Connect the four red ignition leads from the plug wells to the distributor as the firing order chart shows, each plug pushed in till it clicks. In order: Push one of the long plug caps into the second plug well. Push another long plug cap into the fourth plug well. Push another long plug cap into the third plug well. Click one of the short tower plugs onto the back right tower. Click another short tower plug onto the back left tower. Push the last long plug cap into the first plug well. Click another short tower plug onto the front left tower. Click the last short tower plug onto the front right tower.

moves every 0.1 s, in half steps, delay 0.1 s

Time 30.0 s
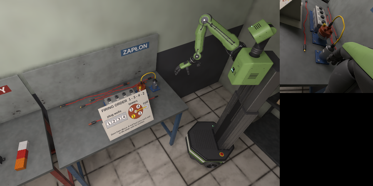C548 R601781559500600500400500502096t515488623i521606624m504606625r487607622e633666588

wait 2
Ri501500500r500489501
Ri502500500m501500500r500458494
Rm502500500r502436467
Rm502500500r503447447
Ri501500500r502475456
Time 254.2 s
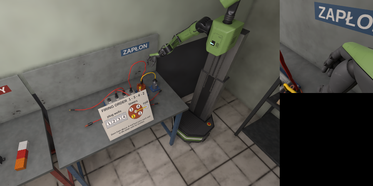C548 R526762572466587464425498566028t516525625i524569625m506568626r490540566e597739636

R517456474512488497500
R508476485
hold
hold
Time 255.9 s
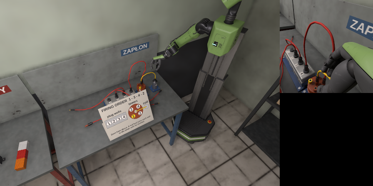C548 R534753543477590464410494544028t516525625i524569625m506568626r490540566e586743615

B496500564
R500498498 B495500568
B495500572
R502500500 B496500576
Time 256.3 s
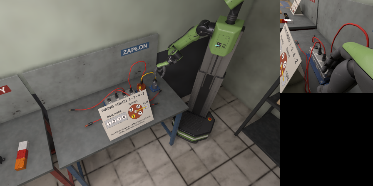C548 R543753518484590460403494525028t516525625i524569625m506568626r490540566e580743598

B496500579
B495500581
B495500582
B495500584
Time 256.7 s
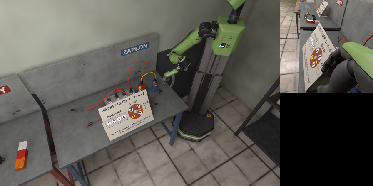C548 R563753487495590457400494499028t516525625i524569625m506568626r490540566e577743571

R502498500 B495500584
B494500584
B494500583
B495500582
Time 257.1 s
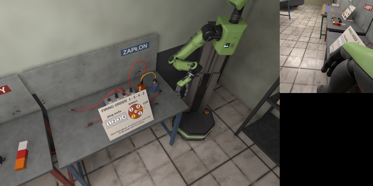C548 R585753466505590457403494477028t516525625i524569625m506568626r490540566e579743554

B496500580
B495500578
B495500575
B496500571
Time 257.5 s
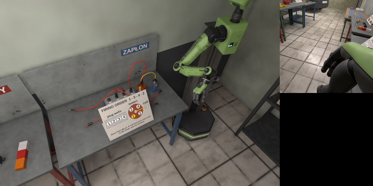C548 R614753449515590460412494454028t516525625i524569625m506568626r490540566e587743533

B496500566
B496500561
B496500556
R498500501 B496500551
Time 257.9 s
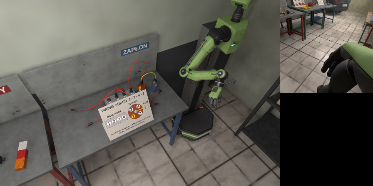C548 R641753441523590464423494437028t516525625i524569625m506568626r490540566e598743518

B497500545
B498500540
B498500533
B498500526
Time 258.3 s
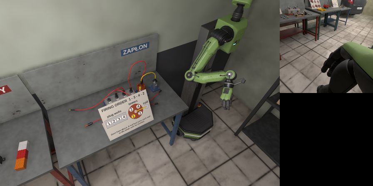C548 R661753439528590467433494426028t516525625i524569625m506568626r490540566e606743508

R498500501 B499500519
B499500512
R498500501 B499500505
hold
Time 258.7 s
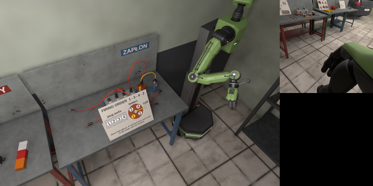C548 R669753439530590469437494422028t516525625i524569625m506568626r490540566e610743505

R500500500500500500500
hold
hold
hold
B502500498
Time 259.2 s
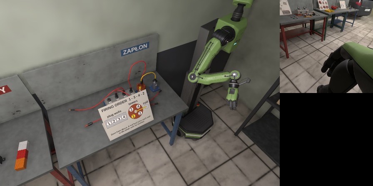C548 R669753439530590469438494422028t516525625i524569625m506568626r490540566e610743505

B505500494
B510500488
B515500482
B519500476
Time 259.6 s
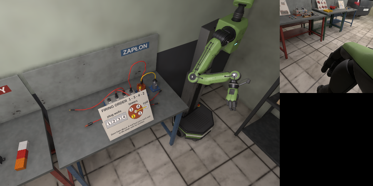C548 R668753437529590468436494423028t516525625i524569625m506568626r490540566e611743504

R501502497 B523499470
B528499465
R498500501 B532499461
B536498457
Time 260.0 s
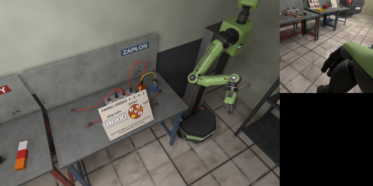C548 R660753428526590465428494431028t516525625i524569625m506568626r490540566e610743500

B540498451
B544498448
B547497444
B550497440
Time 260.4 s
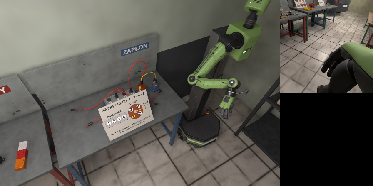C548 R648753418521590462419494441028t516525625i524569625m506568626r490540566e609743497

B554497437
R499500499 B557496434
B559496430
B562495428
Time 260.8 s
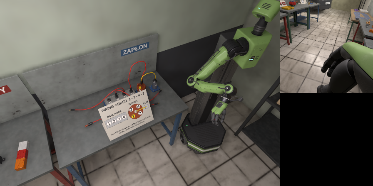C548 R629753406513590459409494459028t516525625i524569625m506568626r490540566e606743491

B564495425
B566495424
B567495422
B569494420
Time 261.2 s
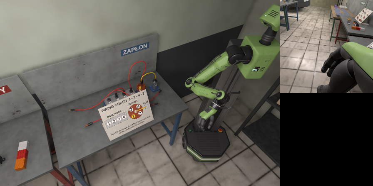C548 R604753397503590457402494481028t516525625i524569625m506568626r490540566e602743485

B570494418
B571494418
B571494418
B572494417
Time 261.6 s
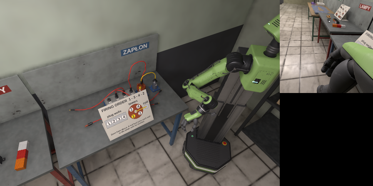C548 R572753394490590458401494510028t516525625i524569625m506568626r490540566e594743479

R498500502 B572494417
B572494417
B571494418
B570494418
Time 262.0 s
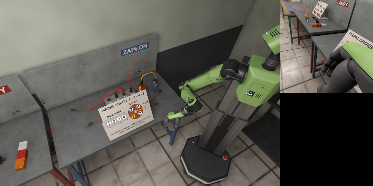C548 R546753398481590461405494532028t516525625i524569625m506568626r490540566e589742476

B569494419
B567494422
B566494424
R499500503 B564494427
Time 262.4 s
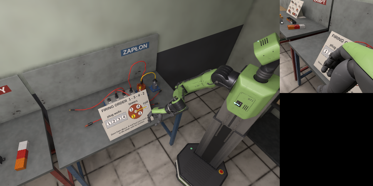C548 R520753410472590467417494555028t516525625i524569625m506568626r490540566e581742475

B561495430
B558495435
B556496438
B554496441
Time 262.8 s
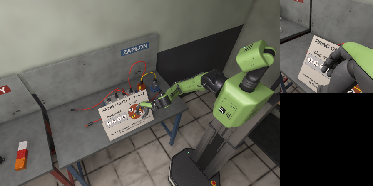C548 R500753426465590475431494572028t516525625i524569625m506568626r490540566e574742475

B550496445
R500500500 B547497449
B543498455
B540498459
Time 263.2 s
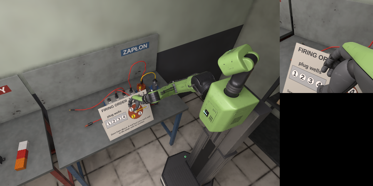C548 R487753441461590481445494583028t516525625i524569625m506568626r490540566e568742477

B536498463
B532499468
B528499473
B523499477
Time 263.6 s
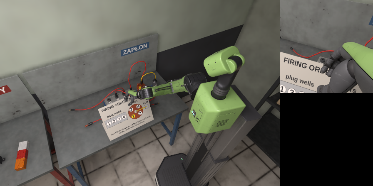C548 R479753453459590486456494590028t516525625i524569625m506568626r490540566e564743478

B519499482
R501498498 B515500487
B511500491
B506500494
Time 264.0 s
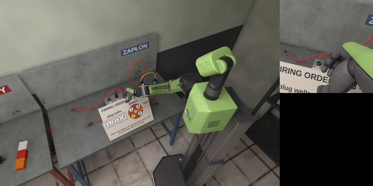C548 R475753459458590489461494592028t516525625i524569625m506568626r490540566e561743479

hold
hold
hold
hold
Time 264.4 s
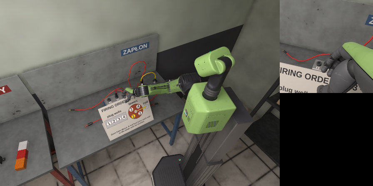C548 R475753459458590489462494592028t516525625i524569625m506568626r490540566e560743479

hold
hold
hold
hold
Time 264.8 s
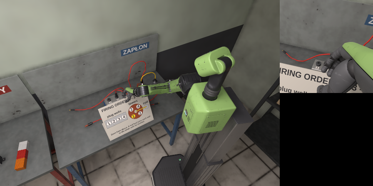C548 R475753460458590489462494592028t516525625i524569625m506568626r490540566e561743479

B501500500
B505500500
B512500500
B521500500
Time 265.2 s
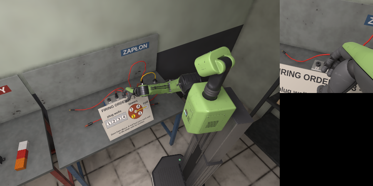C548 R474752460458590489463494593028t516525625i524569625m506568626r490540566e560743479

B529500501
B536500502
B543500502
B549501500
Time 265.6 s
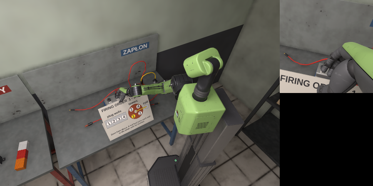C548 R461753460458590490464494593028t516525625i524569625m506568626r490540566e549743478

B554501499
B559501497
B563500495
B566500494
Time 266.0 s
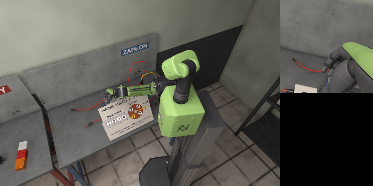C548 R437753457458590490464494593028t516525625i524569625m506568626r490540566e527743475

B568500495
B570500495
B571500494
B570500494
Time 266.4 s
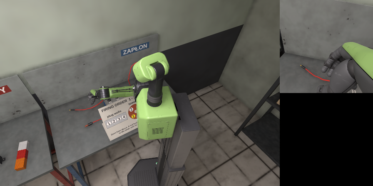C548 R408753455458590491466494594028t516525625i524569625m506568626r490540566e499743472

B568500494
B565500494
B562500494
B559500494
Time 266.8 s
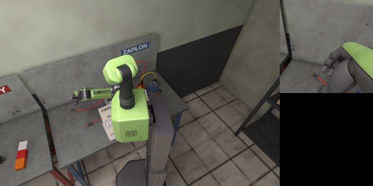C548 R380753454458590491467494594028t516525625i524569625m506568626r490540566e470743469

B554500495
B548500496
B541500496
B534500496
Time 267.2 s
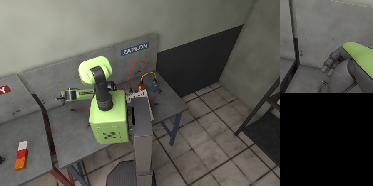C548 R356753454458590492469494595028t516525625i524569625m506568626r490540566e443743467

B527500497
B520500498
B512500499
B505500500
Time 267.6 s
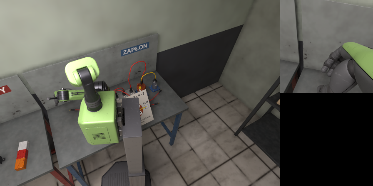C548 R348753454458590492469494595028t516525625i524569625m506568626r490540566e436743466

hold
hold
hold
hold
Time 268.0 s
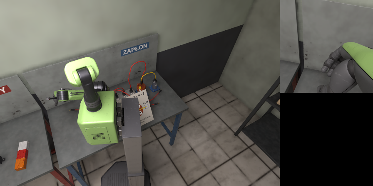C548 R348753454457590492469494595028t516525625i524569625m506568626r490540566e435743466

R496504503
R494520515501502498500
R490538531502504496500
R486556547502506496500
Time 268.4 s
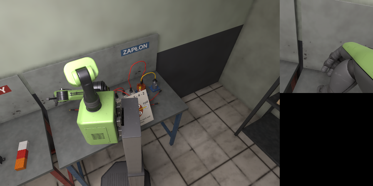C548 R346757457459591493471494595028t516525625i524569625m506568626r490540566e436742467

R479570559502506496500
R482576563502506496500
R483578564500506496500
R489578562
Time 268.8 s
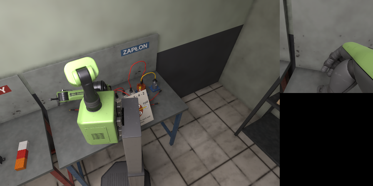C548 R343771469461592495474494596028t516525625i524569625m506568626r490540566e438741469

R493578562499504497500
R499580561500504496500
R502582558498504495500
R506584556497504496500
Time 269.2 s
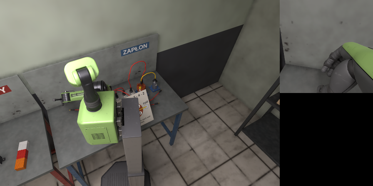C548 R342792484465594496477496597028t516525625i524569625m506568626r490540566e439742468

R511584551497502496500
R516584545497502496500
R521586541496502495500
R525582534496500495500
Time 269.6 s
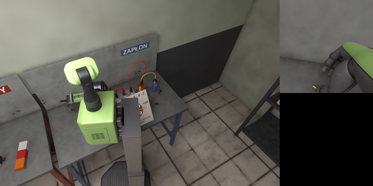C548 R345812494468594493479500598028t516525625i524569625m506568626r490540566e437745464

R525572525495500497500
R521556516496500498500
R518542510496500498500
R511522504
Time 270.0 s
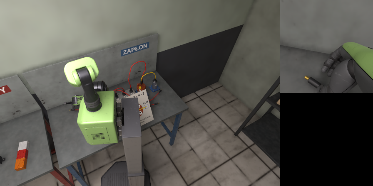C548 R350825497470595490478503598028t516525625i524569625m506568626r490540566e435747461

hold
R501498503
hold
R497500501501500498500
R491500500503496495500
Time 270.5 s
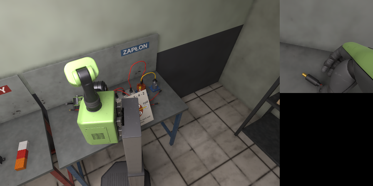C548 R350826498470595490478503598028t516525625i524569625m506568626r490540566e435747461

R484504500506490489500
R477510501506486485500
R473516499507484483500
R477520496504486484500
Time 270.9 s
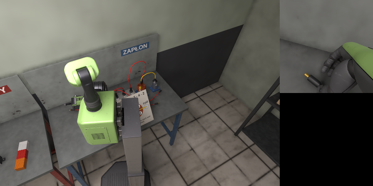C548 R347828498479597492471502596028t516525625i524569625m506568626r490540566e426748458

R485524499501488489500
R494522499
R499516497499498497500
hold
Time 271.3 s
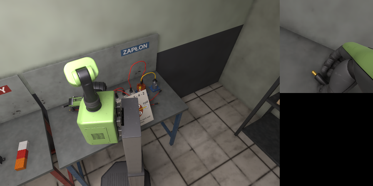C548 R344833497486599491464503593028t516525625i524569625m506568626r490540566e419747455

hold
Rt499506500i500495500m500496500
Rm500495500
Rt499506500i500494500m500495500
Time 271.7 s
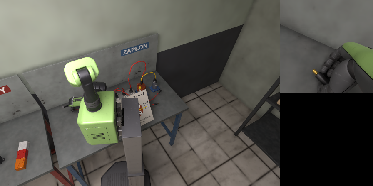C548 R344833497487599491464504593021t515529625i524565626m506565625r490540566e419747455

Rt500506500i500494500m500495500
Rt500506500i500494500m500495500
Rt500501500i500499500m500495500
Rm500495500
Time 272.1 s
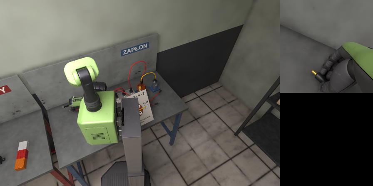C548 R344833497487599491464504593014t514532625i525562626m506560625r490540566e419747455

Rt501500499m500495500
Rt501506498i499496499m500499499
Rt501513496i499493498m500498498r500500499
Rt501519495i498491498m500496497r500500497
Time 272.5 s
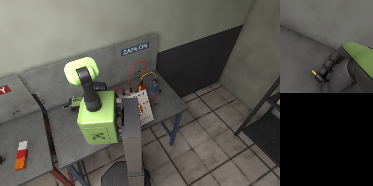C548 R344833497487599491464504593013t515531625i524562626m506557626r490540566e419747455

Rt501519494i498491497m500493496
Rm499492496r500500497
R499496502i499491497r500500497
R499488502503498499500
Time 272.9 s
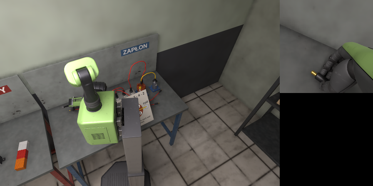C548 R344833497487599491464504593010t514534624i523560626m506558625r490540562e419747455

R500480500505494498500t503516495r500500497
R503476499506490497500
R505480496507486495500r500501497
R504484493508482493500
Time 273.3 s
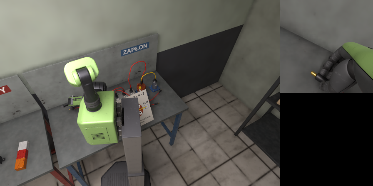C548 R345828498490599495458500591009t514535624i524560625m506558625r490541559e424747457

R504490493508480493500
R504496493508478493500r500501498
R506502494508478493500
R506504494508480493500
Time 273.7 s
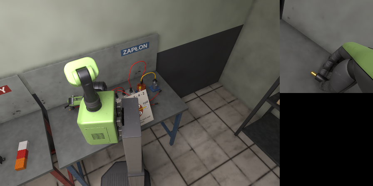C548 R346827496496600500443497582009t514535624i524560625m506558625r490542556e427748458

R506510494507480492500
R504514493507480492500
R503518495506484494500
R505522496502488496500
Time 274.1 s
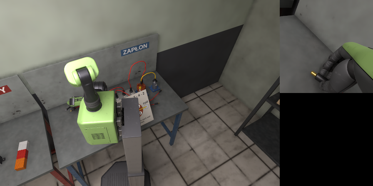C548 R347829496501600505433497574009t514535624i524560625m506558625r490542556e427748457

R502520496501492498500
R501516498
hold
R501506498
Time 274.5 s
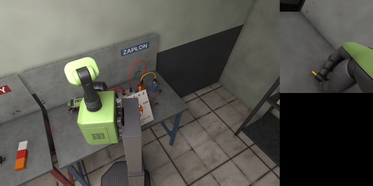C548 R347833495501600505429497571009t514535624i524560625m506558625r490542556e425749456

hold
hold
hold
hold
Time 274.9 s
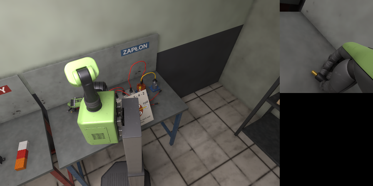C548 R347833495501600505429497571009t514535624i524560625m506558625r490542556e425749456

hold
hold
hold
R500500500500500500500
